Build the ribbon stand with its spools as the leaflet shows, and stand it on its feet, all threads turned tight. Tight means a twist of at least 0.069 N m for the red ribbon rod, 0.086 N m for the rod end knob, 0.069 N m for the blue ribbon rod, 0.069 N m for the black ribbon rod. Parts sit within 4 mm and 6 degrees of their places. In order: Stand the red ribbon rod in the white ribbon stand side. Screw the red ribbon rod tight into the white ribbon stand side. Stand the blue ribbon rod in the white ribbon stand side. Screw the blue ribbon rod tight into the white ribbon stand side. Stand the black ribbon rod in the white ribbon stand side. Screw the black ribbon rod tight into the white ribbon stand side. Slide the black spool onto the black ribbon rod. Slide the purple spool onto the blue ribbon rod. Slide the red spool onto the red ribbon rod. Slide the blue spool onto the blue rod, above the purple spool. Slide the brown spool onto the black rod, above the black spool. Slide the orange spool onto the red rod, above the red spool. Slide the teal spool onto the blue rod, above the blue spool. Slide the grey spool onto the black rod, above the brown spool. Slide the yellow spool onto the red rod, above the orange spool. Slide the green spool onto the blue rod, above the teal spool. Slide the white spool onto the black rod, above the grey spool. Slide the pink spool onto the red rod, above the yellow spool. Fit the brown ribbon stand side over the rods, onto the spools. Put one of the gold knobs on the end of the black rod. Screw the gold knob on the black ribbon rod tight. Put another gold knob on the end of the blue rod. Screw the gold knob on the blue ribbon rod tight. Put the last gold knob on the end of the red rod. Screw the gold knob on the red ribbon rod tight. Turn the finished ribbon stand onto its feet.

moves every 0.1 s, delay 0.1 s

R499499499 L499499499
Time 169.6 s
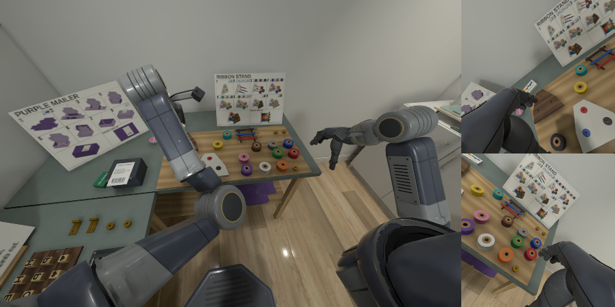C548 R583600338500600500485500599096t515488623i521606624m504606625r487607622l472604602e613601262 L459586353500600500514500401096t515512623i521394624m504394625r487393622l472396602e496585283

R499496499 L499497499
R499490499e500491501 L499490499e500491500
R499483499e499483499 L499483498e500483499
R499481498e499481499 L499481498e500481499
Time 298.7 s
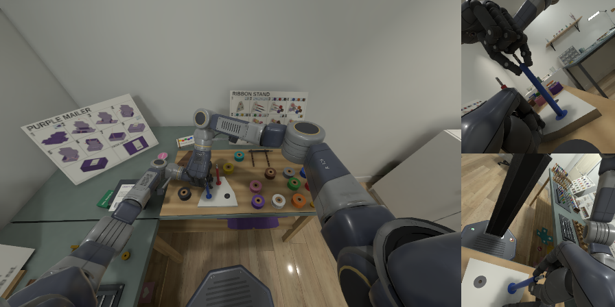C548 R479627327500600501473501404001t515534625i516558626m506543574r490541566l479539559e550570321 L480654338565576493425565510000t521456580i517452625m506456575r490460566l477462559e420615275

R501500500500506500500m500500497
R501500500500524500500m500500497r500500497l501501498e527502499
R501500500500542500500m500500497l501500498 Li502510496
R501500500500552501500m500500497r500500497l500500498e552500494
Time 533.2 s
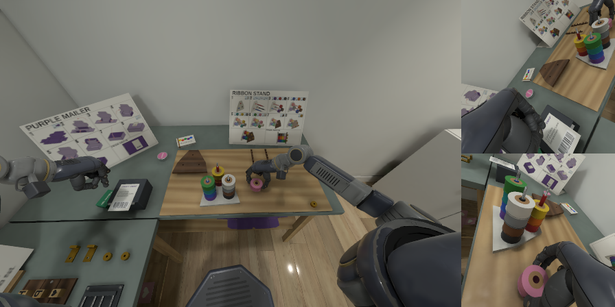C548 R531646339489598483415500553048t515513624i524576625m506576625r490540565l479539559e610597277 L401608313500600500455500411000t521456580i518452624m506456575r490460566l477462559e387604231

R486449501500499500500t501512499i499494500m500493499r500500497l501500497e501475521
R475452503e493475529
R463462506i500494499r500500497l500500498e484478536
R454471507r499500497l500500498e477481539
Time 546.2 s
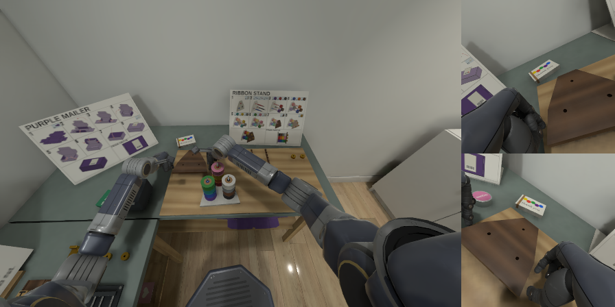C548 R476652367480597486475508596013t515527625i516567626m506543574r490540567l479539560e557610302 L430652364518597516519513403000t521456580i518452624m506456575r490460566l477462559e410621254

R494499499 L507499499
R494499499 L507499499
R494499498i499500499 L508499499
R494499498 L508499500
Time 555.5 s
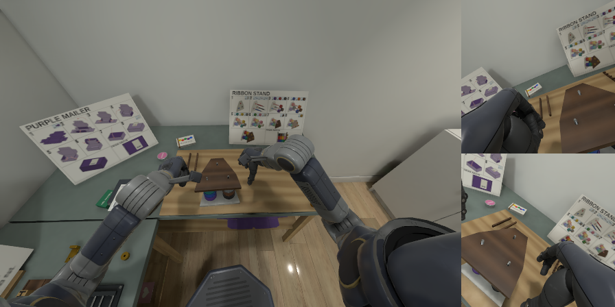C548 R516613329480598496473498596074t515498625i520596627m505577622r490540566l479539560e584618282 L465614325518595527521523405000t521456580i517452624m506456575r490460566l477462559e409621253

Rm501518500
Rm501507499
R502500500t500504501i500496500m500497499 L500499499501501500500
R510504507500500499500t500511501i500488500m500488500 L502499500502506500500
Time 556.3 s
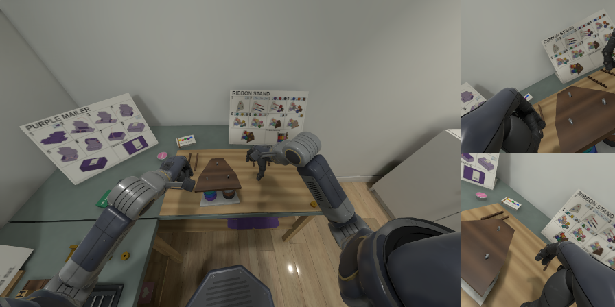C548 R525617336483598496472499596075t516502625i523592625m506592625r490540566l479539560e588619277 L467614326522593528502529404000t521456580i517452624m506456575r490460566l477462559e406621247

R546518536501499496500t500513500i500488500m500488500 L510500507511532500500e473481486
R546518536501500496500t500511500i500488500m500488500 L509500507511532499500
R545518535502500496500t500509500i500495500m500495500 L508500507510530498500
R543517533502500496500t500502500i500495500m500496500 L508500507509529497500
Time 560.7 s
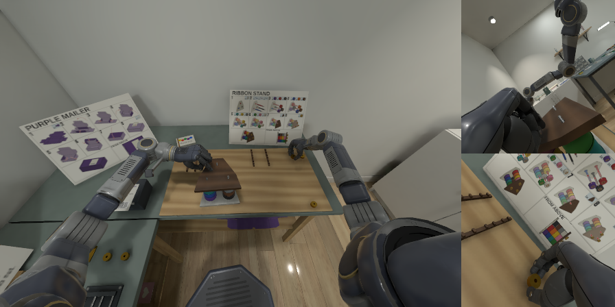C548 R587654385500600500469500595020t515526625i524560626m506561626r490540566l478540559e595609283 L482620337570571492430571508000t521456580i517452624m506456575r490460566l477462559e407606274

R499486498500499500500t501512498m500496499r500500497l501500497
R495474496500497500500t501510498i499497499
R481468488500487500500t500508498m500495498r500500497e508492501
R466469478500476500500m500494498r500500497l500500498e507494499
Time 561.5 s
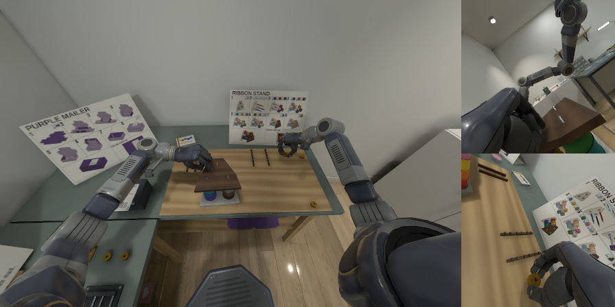C548 R566636371501600501426500567017t515529624i523562625m506561626r490540560l479540555e599606283 L482620337570571492430571508000t521456580i517452624m506456575r490460566l477462559e407606274

R449481467500464501500l500501498e494493515
R449481467499464501500r500501498l500500498e492491518
R450481466499464500500t501512497m499494498r500501498l500501498e489490522
R450480467499464500500e486489524
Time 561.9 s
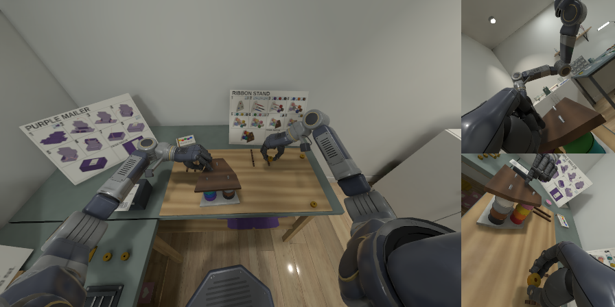C548 R544628357501600500402500519017t515529624i523561625m507561626r490541558l479541552e597604288 L482620337570571492430571508000t521456580i517452624m506456575r490460566l477462559e407605274

R449481467499464501500e481487527
R449481467499464501500r499501499e477486528
R450481467500464500500e472485529
R450481467500464500500e469481530
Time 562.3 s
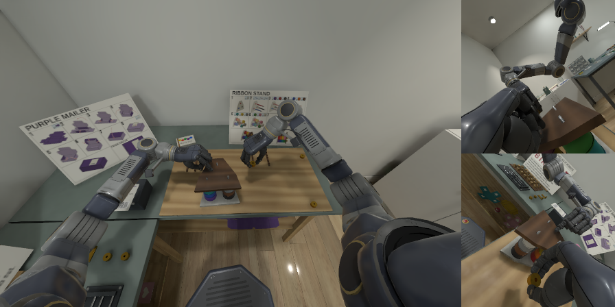C548 R525621345500600500404500472017t515529624i523562625m506561626r490542556l479542551e589599299 L482620337570571492430571508000t521456580i517452624m506456575r490460566l477462559e407606274

R452481468499466501500e470473530
R456484471499469500500e472467528
R470495479500478500500e479477518
R485506488500489501500
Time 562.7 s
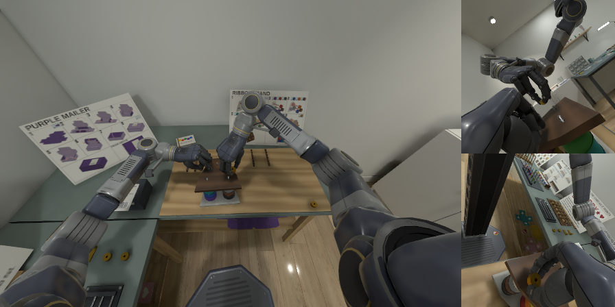C548 R502613331501600500434501425017t515529624i523562625m506561626r490542556l478542551e577587311 L482620337570571492430571508000t521456580i517452624m506456575r490460566l477462559e407605274

R495507495499496501500
Rt499508498i500497499m500495498r500501500
hold
hold
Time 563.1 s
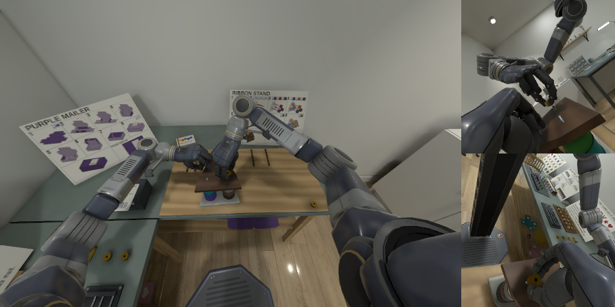C548 R500615329500600500439500421017t515529624i523562625m506561626r490542556l478542551e573586313 L482620337570571492430571508000t521456580i517452624m506456575r490460566l477462559e407606274

Rt500508498
hold
R501500499
hold
hold
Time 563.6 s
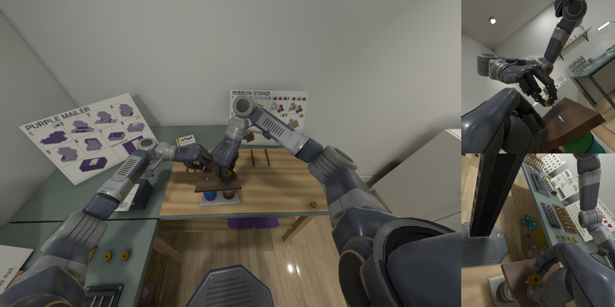C548 R500615329500600500439500421017t515529624i524562625m506561626r490543556l478542551e574586313 L482620337570571492430571508000t521456580i517452624m506456575r490460566l477462559e407606274

R501499499
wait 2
L501501499
L500503499
L500505499
L500506499
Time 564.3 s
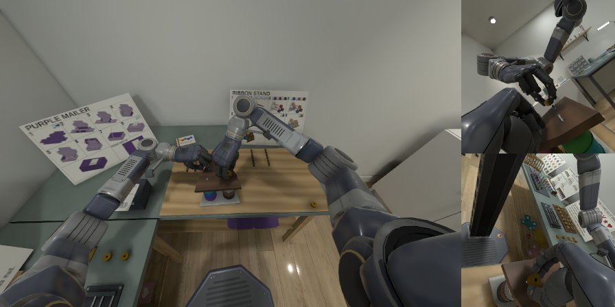C548 R500615329500600500439500421017t515529624i524562625m506561626r490543556l478542551e574586313 L482620337570571492430571508000t521456580i517452624m506456575r490460566l477462559e407606274

L501505499i499497501
L501506498
L501507498i499498501
L501508499
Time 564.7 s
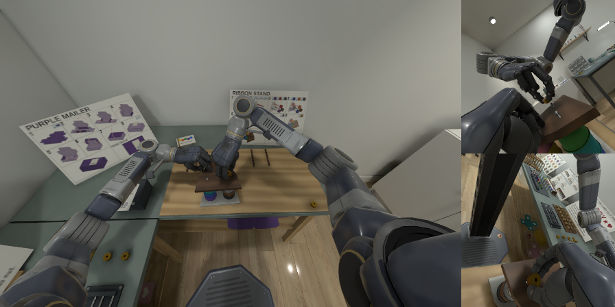C548 R500615329500600500439500421017t515529624i524562625m506561626r490543556l478542551e574586313 L482622337571570492430571508000t521456580i517449625m506456575r490460566l477462559e408607274

L503508499i500501500
Li501505499
Li501506498
Li501507498
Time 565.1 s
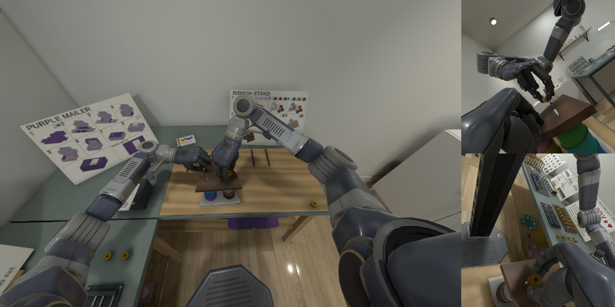C548 R500615329500600500439500421017t515529624i524562625m506561626r490543556l478542551e574586313 L482623338571570492431571508000t521456580i516446626m506456575r490460566l477462559e408607275

Li501508498
R502501500501500502500 L503508499i501509497
R503503500502500504500 L503510499i502510497
R503504500502500505500 Li502511496
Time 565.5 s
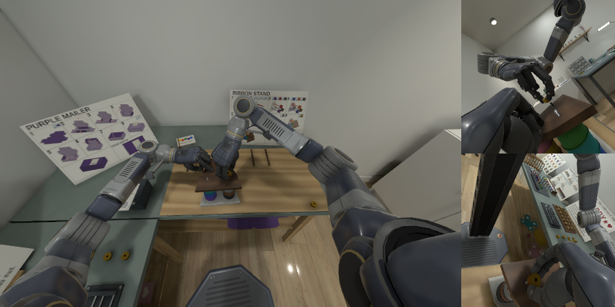C548 R500615329500600500439500421017t515529624i524562625m506561626r490543556l478542551e574587313 L482623338571570492431572508000t521456580i516447626m506456575r490460566l477462559e408607275

R502505500 Li502511496
R501506500 Li502512496
R501506500 Li502515495
R501504500
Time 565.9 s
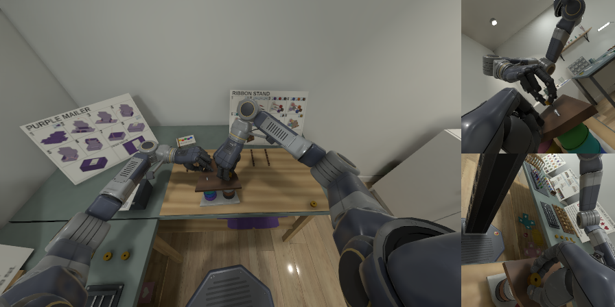C548 R501617330495600502439498421017t515529624i524562625m506561626r490543556l478542551e576590312 L482623338571570492431572508000t521456580i517447626m506456575r490460566l477462559e408607275

R501502500
Rt501509498i499496499 L503511499
Rt501510497i499495499m500494497 L503511499i503516494
Rt501511497m500493497
R501501501499513498500 Li503517493
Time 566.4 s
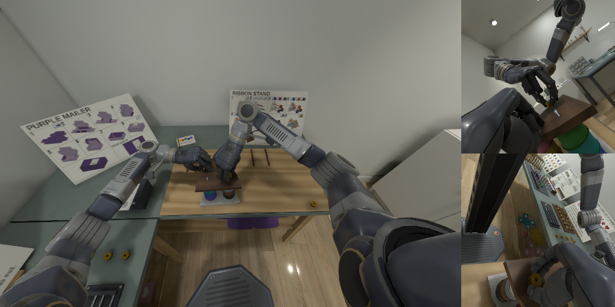C547 R501619330495600502439498421017t515530624i524562625m506561626r490543556l478542551e576590311 L482623338571570492431572508000t521456580i516448626m506456575r490460566l477462559e408607275

R501501501497536496500e520508488 Li502518493
R501500500497551496500i499494498 Li502518492
R501500500499556498500 Li501519492
R501501500500557499500 Li502520492
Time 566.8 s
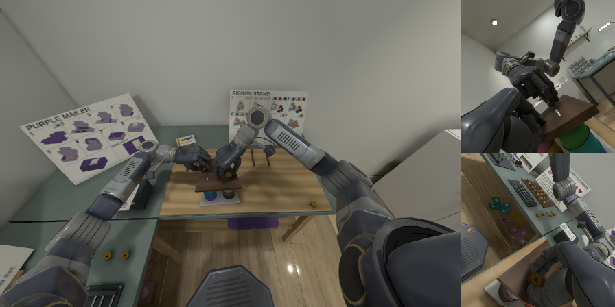C548 R501619330500600500406500465017t515530624i524562625m506561626r490543556l478542551e583593306 L482622338572569492431572508000t521456580i517449626m506456575r490460566l477462559e408607275

R502501500500556500500e520512479
R502501500500554500500
R501501500500553500500 Li504518492
R501500500500553500500 L501512499
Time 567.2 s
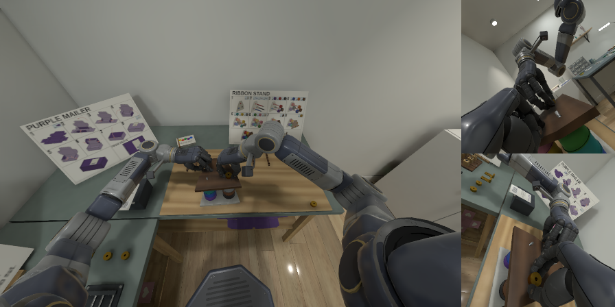C547 R501619330501600500407501537016t515530624i524562625m506562626r490543556l478542551e591599298 L482622338572569492431572508000t521456580i517451625m506456575r490460566l477462559e408607275

R501500500500553500500 L501511498
R501501500501554500500
R501500500501556499500 L501511499
R500500499500554499500e451491525 Li504519492
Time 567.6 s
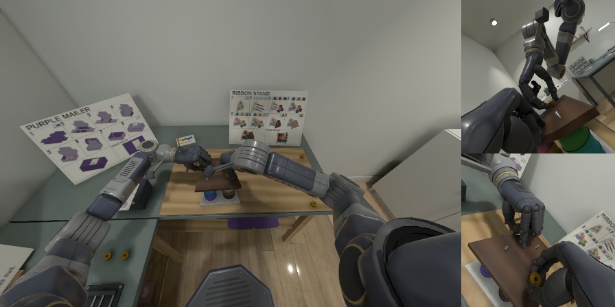C548 R501619330500600500462500592016t516530624i524562625m506561625r490543556l478542551e582602302 L482622338571570492431572508000t521456580i517451625m506456575r490460566l477462559e408607275

R499500499500544500500e470457534
R500500500500534499500e485430538
R502500500500530499500e484428530 Li504518492
R501500500500533500500e476438519 Li504518492
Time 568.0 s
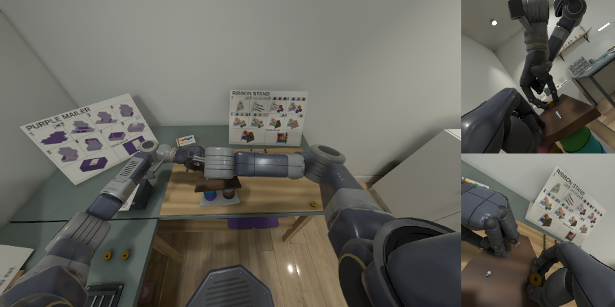C548 R500619330500600500534500594017t516530624i524562625m506561625r490543556l478542551e567586316 L482622338571570492431572508000t521456580i517453624m506456575r490460566l477462559e408607275

R501500500499542500500e467441512 L500511498
R501500500499545500500t499511497m500495498e467448506 Li504517492e500501499
R500499500500528500500e481473502
R500499500500510501500 Li503516493e501502500
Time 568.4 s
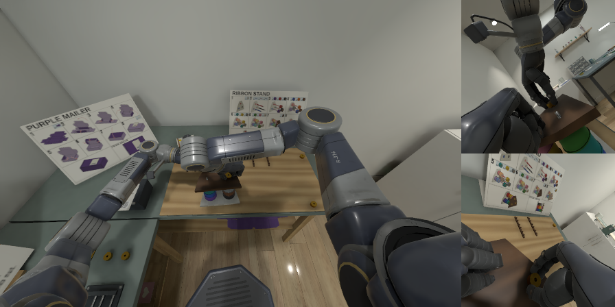C548 R501619330501600501580499560017t516529624i524561625m506560625r490543556l478542551e555561322 L482622338571570492431572508000t521456580i517452625m506456575r490460566l477462559e408607275

Re501499500 Li504518492
R501500499 L501510499
L501510499
R500499500500500500500
